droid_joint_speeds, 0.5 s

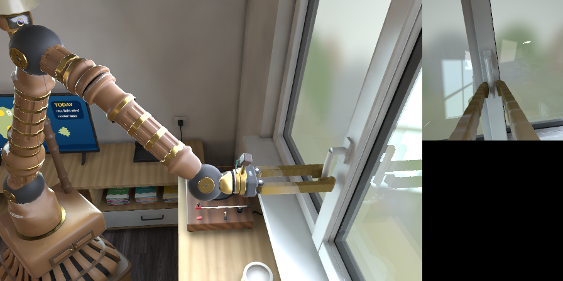R joints -16 24 101 -44 -44 35, 1022 462 1288, 71 70 0, 70 -71 0, 25. Camera 1183 -214 1875, -51 62 -60, 76 65 2

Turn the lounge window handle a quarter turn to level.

[0.00, 0.00, 0.00, 0.00, 0.00, 0.00, 1.00]
